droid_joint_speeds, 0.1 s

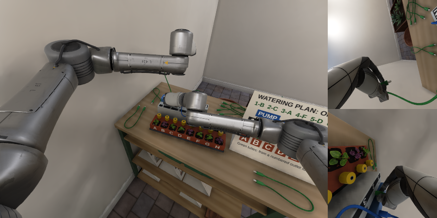R joints 64 33 -76 97 20 -36 1, 728 66 114, 75 2 -66, 3 100 6, 0, tips 17 39 133, 17 61 135, 7 48 68, -11 46 60. L joints 90 38 -81 92 28 -66 16, 829 52 345, 70 52 -49, -60 80 0, 0, tips 18 -39 122, 19 -60 123, 7 -49 67, -11 -47 60. Torso joints 695. Base. Head 10 42. Camera 137 13 600, 73 12 -67, 17 -99 0

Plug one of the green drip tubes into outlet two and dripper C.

[-0.01, -0.01, 0.00, -0.01, -0.02, 0.01, 0.00, 1.00, 0.000, 0.000, 0.000, 0.000, 0.000, 0.000, 0.000, 0.000, 0.000, 0.000, 0.000, 0.000, 0.00, 0.00, 0.00, 0.00, 0.00, 0.00, 0.00, 1.00, 0.000, 0.000, 0.000, 0.000, 0.000, 0.000, 0.000, 0.000, 0.000, 0.000, 0.000, 0.000, 0.000, 0.000, 0.000, 0.00, 0.00, 0.00]
